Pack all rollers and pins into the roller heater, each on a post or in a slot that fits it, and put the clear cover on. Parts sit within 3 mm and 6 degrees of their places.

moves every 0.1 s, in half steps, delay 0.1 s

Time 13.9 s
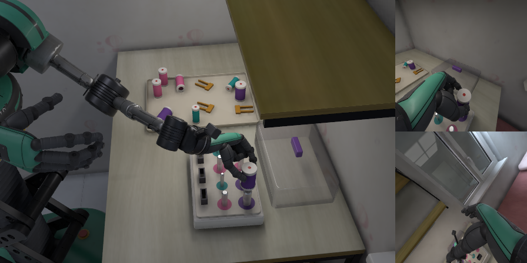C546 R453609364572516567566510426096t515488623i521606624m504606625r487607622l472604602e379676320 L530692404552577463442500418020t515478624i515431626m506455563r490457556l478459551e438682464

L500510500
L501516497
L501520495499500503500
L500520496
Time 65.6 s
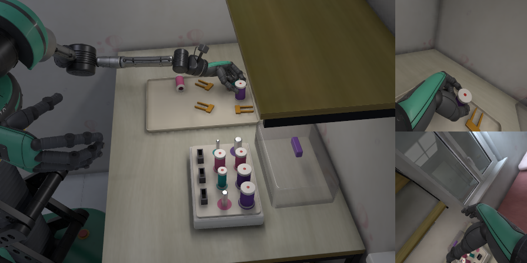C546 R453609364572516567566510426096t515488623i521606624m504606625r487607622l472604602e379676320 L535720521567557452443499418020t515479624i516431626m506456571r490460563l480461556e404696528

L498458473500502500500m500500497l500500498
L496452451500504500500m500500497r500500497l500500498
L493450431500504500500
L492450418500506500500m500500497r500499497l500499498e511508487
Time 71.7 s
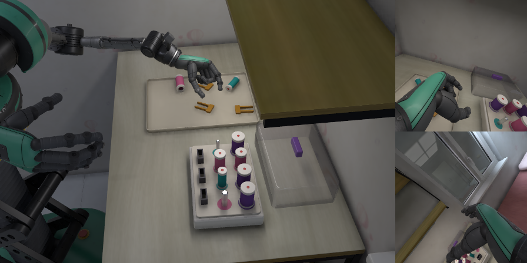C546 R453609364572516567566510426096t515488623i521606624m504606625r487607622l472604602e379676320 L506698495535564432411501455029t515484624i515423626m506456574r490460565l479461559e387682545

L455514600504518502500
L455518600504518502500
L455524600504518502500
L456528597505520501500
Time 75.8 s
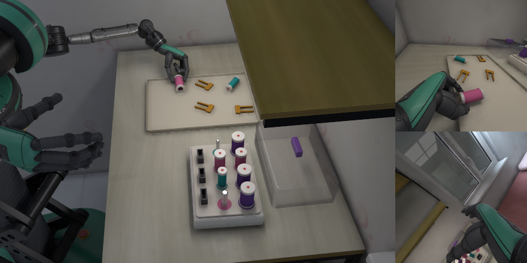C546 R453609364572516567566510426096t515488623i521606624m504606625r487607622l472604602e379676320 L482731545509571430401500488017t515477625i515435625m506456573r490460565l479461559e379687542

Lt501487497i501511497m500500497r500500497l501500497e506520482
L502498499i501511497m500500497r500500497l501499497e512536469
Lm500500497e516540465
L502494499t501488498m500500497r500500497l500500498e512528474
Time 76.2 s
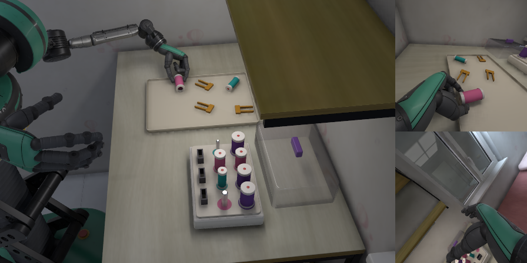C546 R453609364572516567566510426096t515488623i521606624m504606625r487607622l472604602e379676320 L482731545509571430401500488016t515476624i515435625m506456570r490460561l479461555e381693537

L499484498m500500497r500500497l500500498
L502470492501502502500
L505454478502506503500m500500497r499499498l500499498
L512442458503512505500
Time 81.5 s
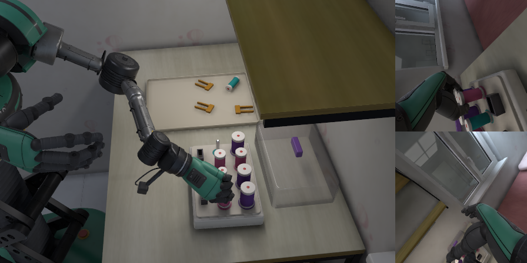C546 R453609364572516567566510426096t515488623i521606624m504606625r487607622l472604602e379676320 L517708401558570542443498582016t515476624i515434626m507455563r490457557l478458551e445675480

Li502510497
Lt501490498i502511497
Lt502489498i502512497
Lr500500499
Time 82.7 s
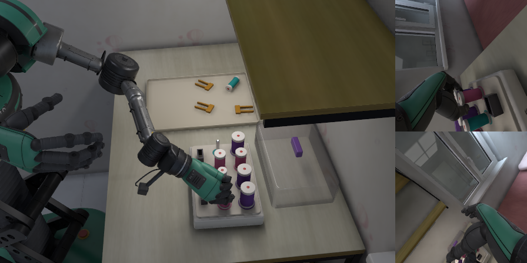C546 R453609364572516567566510426096t515488623i521606624m504606625r487607622l472604602e379676320 L517707401558570541443499582019t514478624i515432626m507455563r490457556l478458551e445675480

L501462509500498500500t500504500i500493500m500501502r500501502l500501501e511482507
L500452519t500503500m500501506r500502504l501502503
L504458545500496500500m500502507r500501503l500501503
L506470571500492500500t501500500m500501507r500501506l501501505
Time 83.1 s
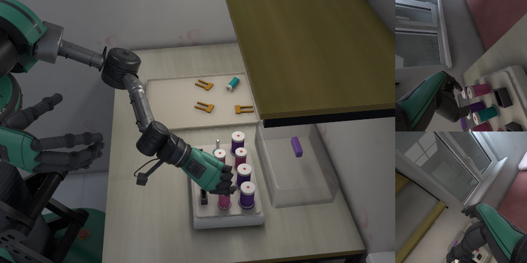C546 R453609364572516567566510426096t515488623i521606624m504606625r487607622l472604602e379676320 L517699406558570542442499582025t514481624i515426626m507457568r490459559l478460554e447672485

L506480595501490502500m499500506r500501505
L508488605501490502500r500500504l500500503
L510494609500490500500r500500502l500500502
L508496610500490500500m500499501r500500502l500500502e481490584
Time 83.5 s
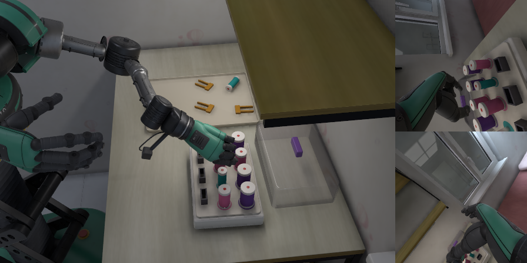C546 R453609364572516567566510426096t515488623i521606624m504606625r487607622l472604602e379676320 L519696428555570546437499577025t515481624i515425626m506457573r490459564l478460558e444672501

L508496610500490500500e477484582
L508498610500488500500e472486578
L508502610500488500500m500500501l501501501e469486573
L508506610500490500500
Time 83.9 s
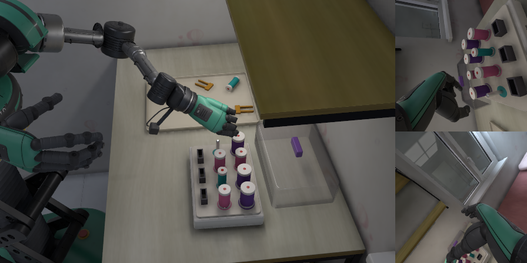C546 R453609364572516567566510426096t515488623i521606624m504606625r487607622l472604602e379676320 L521696454551570550430499572025t515481624i515425626m506457574r490459566l479461559e439669519

L510506609500490500500
L509508607500490500500
L507512608500488500500
L508516610498488501500
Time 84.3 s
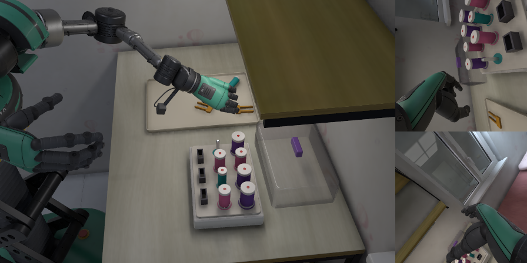C546 R453609364572516567566510426096t515488623i521606624m504606625r487607622l472604602e379676320 L522698478547570554425500566025t515481624i515425626m506457574r490459566l479461560e430665533

L509520607498490501500
L509524607500490500500
L507528608500490500500
L506530606500490500500
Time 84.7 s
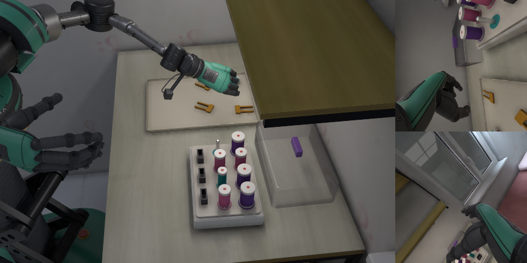C546 R453609364572516567566510426096t515488623i521606624m504606625r487607622l472604602e379676320 L524703498543570556421500561025t515481624i515425626m506457574r490459566l479461560e421660542

L507532604500490500500
L508536601500490500500
L507542596500492500500
L508546589500492500500
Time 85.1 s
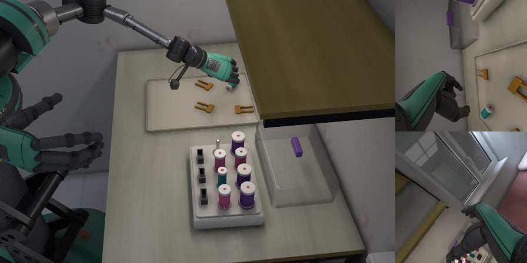C546 R453609364572516567566510426096t515488623i521606624m504606625r487607622l472604602e379676320 L526711520539571559416500555025t515481624i515425626m506457574r490459566l479461560e416657546

L504546568500494500500
L503546543500496500500
L501538521e504506495
L500526507
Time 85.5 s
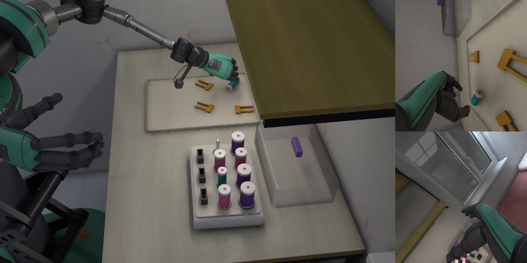C546 R453609364572516567566510426096t515488623i521606624m504606625r487607622l472604602e379676320 L527721531537571560415500552025t515481624i515425626m506457574r490459566l479461560e415658546

L500510500
hold
hold
L500498500
hold
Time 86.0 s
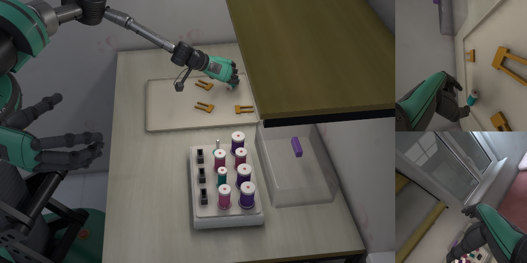C546 R453609364572516567566510426096t515488623i521606624m504606625r487607622l472604602e379676320 L527722531537571560415500552025t515481624i515425626m506457574r490459566l479461560e415658546

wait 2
L502510503500502500500
L504522507
L503532505500502500500
L504534502
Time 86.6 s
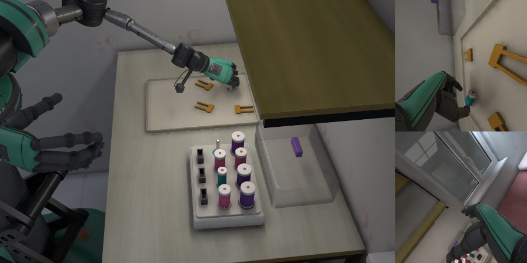C546 R453609364572516567566510426096t515488623i521606624m504606625r487607622l472604602e379676320 L528726532538571560415500553025t515481624i515425626m506457574r490459566l479461560e416660545

L502528503502502499500
L500520500
hold
hold
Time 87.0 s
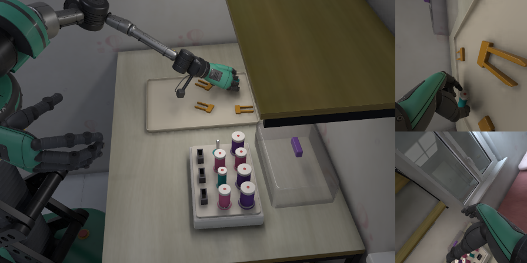C546 R453609364572516567566510426096t515488623i521606624m504606625r487607622l472604602e379676320 L528731532539570560416500554025t515481624i515425626m506457574r490459566l479461560e417662544

L500500500
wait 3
Lt500496500i500507499
hold
Lt500496500i500506500
Lt500497500i500504500
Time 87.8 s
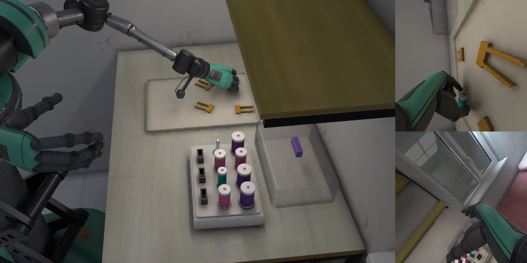C546 R453609364572516567566510426096t515488623i521606624m504606625r487607622l472604602e379676320 L528731532539570560416500554019t515478624i515430625m506457574r490459566l479461560e417662544

Lt500497500i500504500
Lt500497500i500505500
Lt500496500i500505500
Lt500496500i500505500
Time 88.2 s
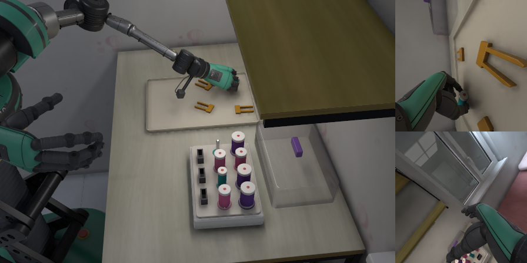C546 R453609364572516567566510426096t515488623i521606624m504606625r487607622l472604602e379676320 L528731532539570560416500554012t515474624i515436626m506457574r490459566l479461560e417662544

Lt500496500i501505500
Lt500498500i501503499
Lt500494499i501507498m500500498r500500499l500499498
Lt500490497i501511496m500500497r500500497l500500497
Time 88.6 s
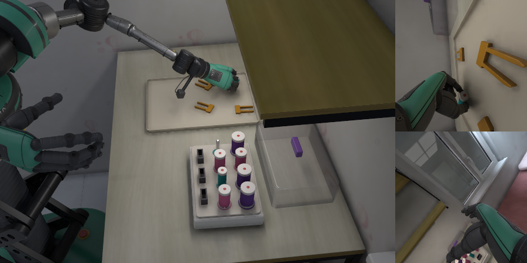C546 R453609364572516567566510426096t515488623i521606624m504606625r487607622l472604602e379676320 L528731532539570560416500554011t515473625i516437625m506456574r490459566l479461559e417662544

L500494500t501489497l501500497
L500486500t501487497i501512497m500500497r500500497l501500497
L499472494496498500500i502511497m500500497r500500497
L497458483488494500500m500500497l500500498
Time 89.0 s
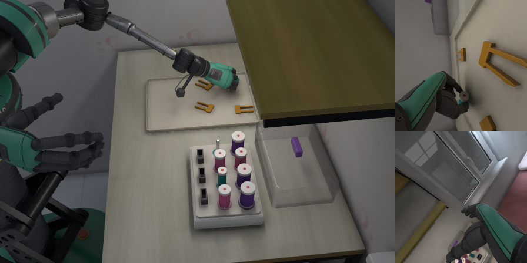C546 R453609364572516567566510426096t515488623i521606624m504606625r487607622l472604602e379676320 L528728531538571559416501554010t515472624i515438625m506456570r490460562l479461556e416661545

L495446465478488499500t501488497m500500497r500500497l500500498
L492442444467480499500
L490442429460476499500m500500497r500499497l500499498
L489444420454474498500
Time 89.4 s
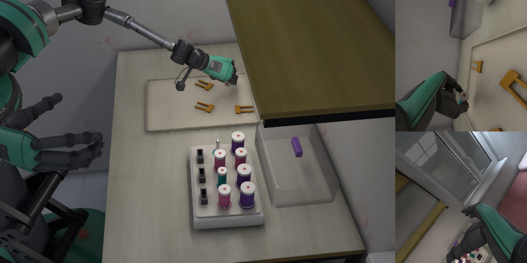C546 R453609364572516567566510426096t515488623i521606624m504606625r487607622l472604602e379676320 L526717520532583546409512541010t515472624i516438626m506456567r490460559l479460554e416658546

L488446418452474499500m500500497r500499498l500499498
L487448421451474500500
L487450421451474500500m500499497r499499498l500499499
L486454419453472500500e512502493
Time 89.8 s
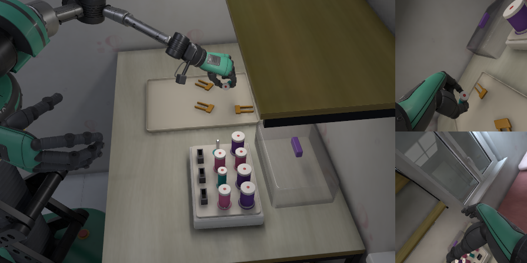C546 R453609364572516567566510426096t515488623i521606624m504606625r487607622l472604602e379676320 L522705499526595516404524512010t515472624i516438626m506456564r490458557l478459551e417658545

L486456419453472500500
L486460419451474500500
L486462419451474500500
L484466421452474499500
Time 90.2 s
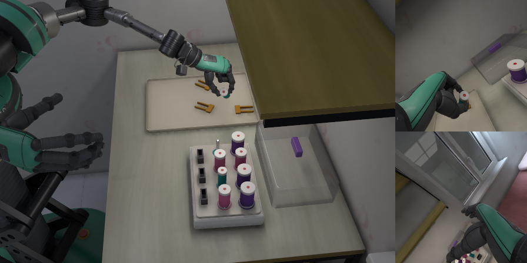C546 R453609364572516567566510426096t515488623i521606624m504606625r487607622l472604602e379676320 L519696481525596486404523484011t515472624i516438626m506455563r490458556l478459551e420660543

L484472421452474499500
L484478421452474499500
L485482418452472499500
L485484418452472499500e519534470
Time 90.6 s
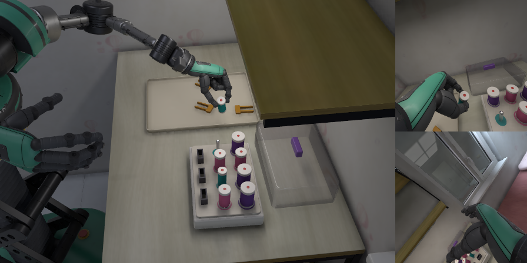C546 R453609364572516567566510426096t515488623i521606624m504606625r487607622l472604602e379676320 L516691462532586459410513458011t515472624i516438626m506455563r490458556l478459551e423667538

L485490422455476499500
L486500431460480499500
L488508449469484500500t502488497r500499500
L491510470481490500500
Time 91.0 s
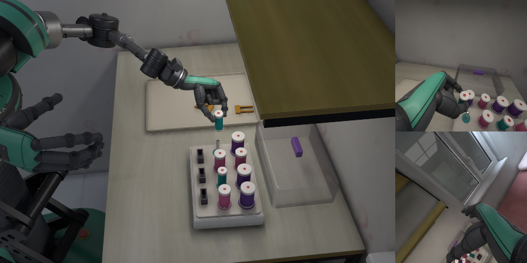C546 R453609364572516567566510426096t515488623i521606624m504606625r487607622l472604602e379676320 L513691450538574444417502445011t515472624i516438626m506455563r490458556l478459551e426674531

L497508488
L500504496497498499500
hold
hold
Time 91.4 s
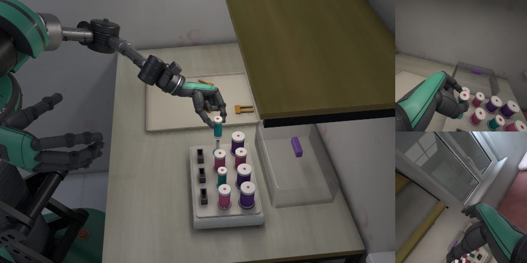C546 R453609364572516567566510426096t515488623i521606624m504606625r487607622l472604602e379676320 L513692448540571442418500443011t516472624i516438626m506455563r490457556l478459551e425676530

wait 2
L500504500
L500510500
L501516497
L501518497498502501500
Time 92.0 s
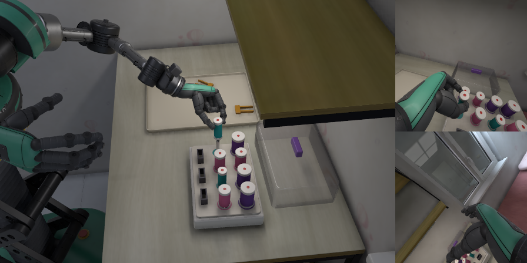C546 R453609364572516567566510426096t515488623i521606624m504606625r487607622l472604602e379676320 L513694448540571442418500443011t516472624i516438626m506455563r490457556l478459551e425677530

L499520498
L500520500
L500524500
L500530500
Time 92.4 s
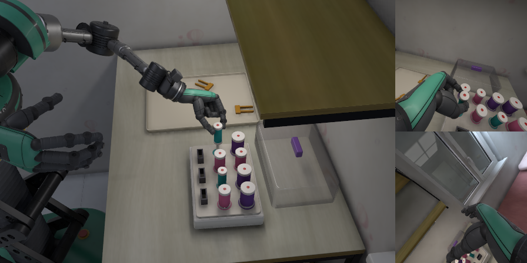C546 R453609364572516567566510426096t515488623i521606624m504606625r487607622l472604602e379676320 L514699447539571442418499443011t516472624i516438626m506455563r490457556l478459551e424678530

L498536501
L498538501e496506500
L498536501
L500528500
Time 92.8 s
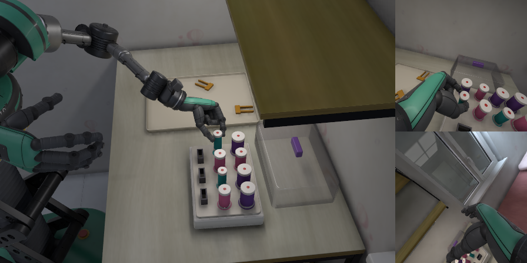C546 R453609364572516567566510426096t515488623i521606624m504606625r487607622l472604602e379676320 L513707448539571442418499443011t516472624i516438626m506455563r490457556l478459551e423680530

L500520500
L500512500
hold
hold
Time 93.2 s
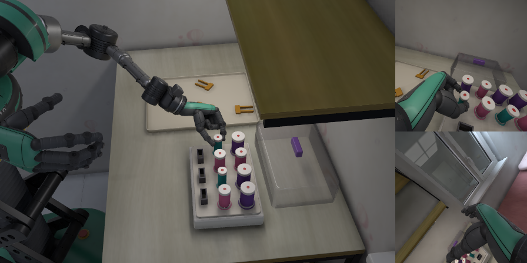C546 R453609364572516567566510426096t515488623i521606624m504606625r487607622l472604602e379676320 L513709448540571442418499443011t517472624i516438625m506455563r490457556l478459551e422681529

L498502501501500502500
hold
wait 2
Lt500494499i500506499
L500500500t500501500i500501500
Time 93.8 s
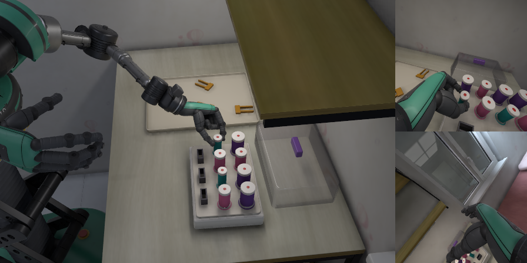C546 R453609364572516567566510426096t515488623i521606624m504606625r487607622l472604602e379676320 L513709448539571442418499443011t517472624i516438626m506455563r490457556l478459551e422681530

Li500499500
L500496500t500502500i500499500
L500488500t500502500i500498500
L499478503503498501500t500503500i500497500
L500470516506496506500t499507500i500490500m500501504r500501502l500501502
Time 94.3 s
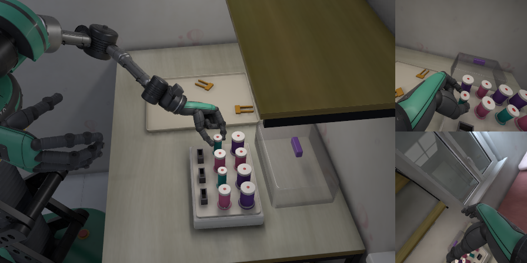C546 R453609364572516567566510426096t515488623i521606624m504606625r487607622l472604602e379676320 L513708448539572442418499443015t517475625i516435626m506455563r490457556l478459551e423680530

L499470533511492514500t499512500i500486500r500502506l501502505
L498482555519486524500t499511500i500486500m500500507r500501505
L499496571526482531500m500500506r500501503l500501503
L500508580531482535500m500500506r500500502l500500502e521474496
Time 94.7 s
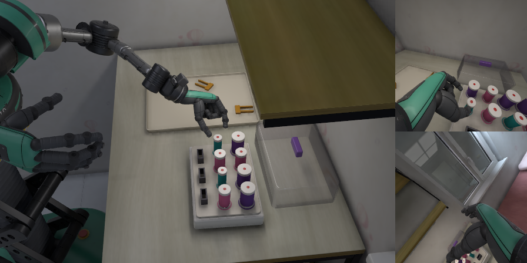C546 R453609364572516567566510426096t515488623i521606624m504606625r487607622l472604602e379676320 L513704459531584456424494435034t516487625i516420626m506456569r490459562l479461556e426676530

L497516584533480539500m500501505r500500502e524476493
L498522585533478539500m500500503r500500502l501500502
L500528584533478539500r500500502
L500532584533480539500r500500502l500500502
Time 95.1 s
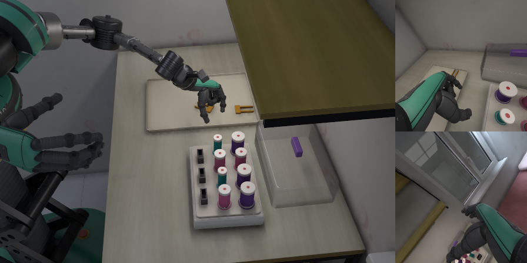C546 R453609364572516567566510426096t515488623i521606624m504606625r487607622l472604602e379676320 L512708476513597478435491424035t516488625i516419626m506457574r490459563l478461558e430672528

L498536585533480539500l500500502
L498540585535480537500
L501542582534480536500r500501501
L502542572529482532500
